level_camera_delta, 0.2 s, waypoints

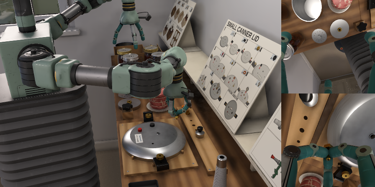R 114 592 1043, 4 100 1, -100 4 -3, 2, tips 0 -8 132, 8 5 132, -8 5 132. L -65 374 1377, 0 100 0, 29 0 -96, 142, tips 0 82 147, 71 -41 147, -71 -41 147. Base. Camera 673, -2 43 90, 100 5 0

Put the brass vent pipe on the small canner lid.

R476497469496423502498t500506496i492495494m508495494 L500500500 B500500500
